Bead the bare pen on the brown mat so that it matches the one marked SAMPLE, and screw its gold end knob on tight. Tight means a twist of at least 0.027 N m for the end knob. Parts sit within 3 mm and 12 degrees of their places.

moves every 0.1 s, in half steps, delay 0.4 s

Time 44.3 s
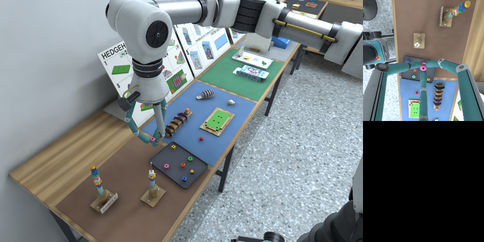C542 R484617359500600500450500587013t500487699i511506699m489507699e544556423

hold
hold
R501508498
R501520498
R501530498
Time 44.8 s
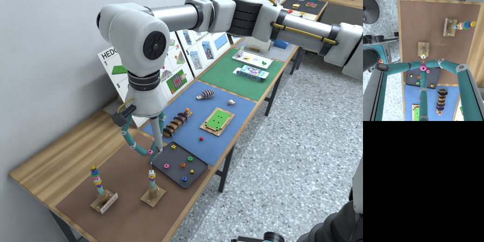C542 R484618351500600500450500587013t500487699i511506699m488507699e541556418

R501530498
R501526496
R501522496
R501520496
R501520498
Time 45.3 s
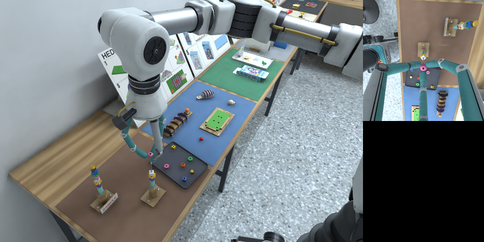C542 R484621351500600500450500587013t500487699i511506699m488506699e541558418

R501524498
R501532498
R501536496
R501534496
R501526498
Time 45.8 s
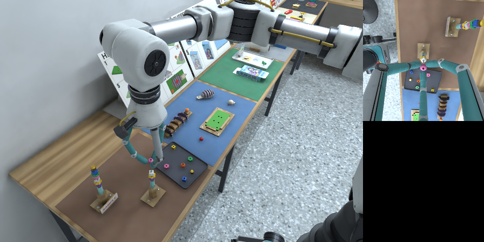C542 R484627351500600500450500587013t500487699i511506699m488506699e541561419

R503516499
R503508499
hold
Rm504499499
hold
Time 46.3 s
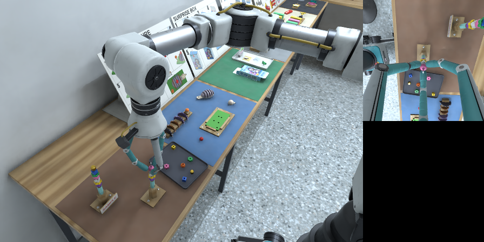C542 R484633351500600500450500587013t500487699i511506699m488506699e541564419

hold
Rt500501500i499499500m502499500
Rt500499500i499500500m500499500
Ri501501500m499500500
Rt500498500i501501500m498500500
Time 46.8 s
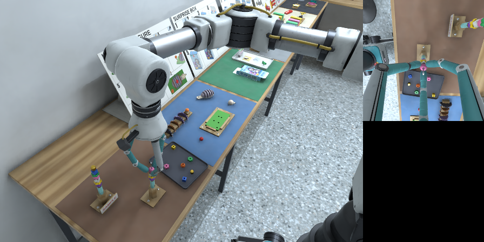C542 R484635351500600500450500587013t500488699i511506699m489507699e541565419

Rt500498500i502501500m498501500
Rt500497500i503502500m497502500
Rt500497500m498501500
Ri502501500
hold
